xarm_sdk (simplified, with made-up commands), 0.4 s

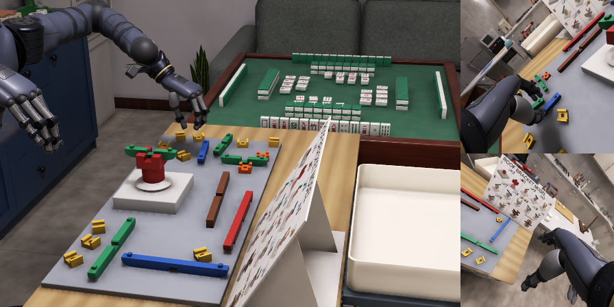R 424 -334 329, 0 0 -100, 100 0 0, 96, tips 15 -12 123, 21 106 124, 4 106 125, -13 107 122, -28 104 102. L 476 314 107, 16 -3 -99, -98 14 -16, 24, tips 15 -27 124, 24 -66 126, 6 -66 125, -10 -40 66, -21 -39 60. Camera 1033 -1199 743, -26 87 -41, 96 28 -2
right.set_servo_cartesian([424.1, -333.8, 329.3, -180.0, 0.0, 90.0])
right.set_gripper_position(850)
right.move_thumb(14.9, -12.0, 123.1)
right.move_index(21.1, 105.6, 124.2)
right.move_middle(3.9, 106.3, 125.3)
right.move_ring(-12.6, 106.7, 121.6)
right.move_little(-28.1, 104.4, 102.2)
left.set_servo_cartesian([475.6, 314.2, 107.4, -170.9, -0.3, -98.3])
left.set_gripper_position(214)
left.move_thumb(15.2, -27.3, 124.3)
left.move_index(24.1, -66.4, 125.7)
left.move_middle(6.4, -66.4, 125.5)
left.move_ring(-10.0, -40.0, 65.6)
left.move_little(-21.4, -39.4, 59.9)

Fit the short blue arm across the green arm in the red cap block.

right.set_servo_cartesian([424.2, -333.7, 329.2, -180.0, 0.0, 90.0])
left.set_servo_cartesian([489.1, 369.4, 70.0, -169.3, 0.0, -80.5])
left.set_gripper_position(215)
left.move_thumb(14.9, -26.5, 124.2)
left.move_index(24.0, -66.5, 125.7)
left.move_middle(6.3, -66.0, 125.3)
left.move_ring(-10.0, -40.0, 65.8)
left.move_little(-21.3, -39.5, 59.5)
